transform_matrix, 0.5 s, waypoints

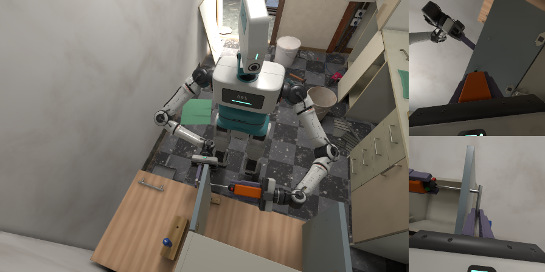R 567 -86 259, 95 15 27, 15 -99 0, 11. L 559 66 325, 13 -99 1, 85 11 -52, 42. Base. Camera 877 104 1187, -51 -23 -83, -32 94 -6
right matrix: -0.263 0.152 0.953 0.567 -0.039 -0.988 0.147 -0.086 0.964 0.001 0.266 0.259; gripper: 0.011
left matrix: -0.518 0.845 0.131 0.559 -0.075 0.107 -0.991 0.066 -0.852 -0.523 0.008 0.325; gripper: 0.042
base: 0.000 0.000 0.000

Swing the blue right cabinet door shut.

right matrix: -0.250 0.187 0.950 0.564 -0.045 -0.982 0.181 -0.077 0.967 0.002 0.254 0.258; gripper: 0.010
left matrix: -0.498 0.861 0.107 0.557 -0.058 0.090 -0.994 0.059 -0.865 -0.501 0.005 0.326; gripper: 0.032
